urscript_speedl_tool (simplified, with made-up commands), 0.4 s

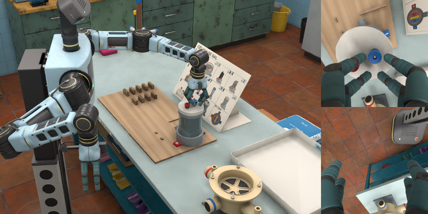R -223 930 1062, 0 100 0, -10 0 100, 112, tips 19 -66 131, 19 66 131, -19 66 131, -19 -66 131. L 165 1022 1661, -1 100 0, 97 1 23, 30, tips 18 24 131, 19 -22 131, -19 -13 128, -19 13 129. Base. Camera 1248, 0 53 85, 100 0 0

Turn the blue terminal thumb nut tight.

right: speedl(in_tool([0.000, 0.000, 0.000, 0.00, 0.00, 0.00]), a=5)
right: rq_move(0)
right: set_thumb([0.000, 0.000, 0.000])
right: set_index([0.000, 0.000, 0.000])
right: set_middle([0.000, 0.000, 0.000])
right: set_ring([0.000, 0.000, 0.000])
left: speedl(in_tool([0.001, 0.011, 0.001, -0.01, -0.01, -0.51]), a=5)
left: rq_move(184)
left: set_thumb([0.000, 0.000, 0.000])
left: set_index([0.000, 0.000, 0.000])
left: set_middle([0.000, -0.010, 0.002])
left: set_ring([0.000, 0.010, 0.002])
set_base([0.000, 0.000, 0.000])
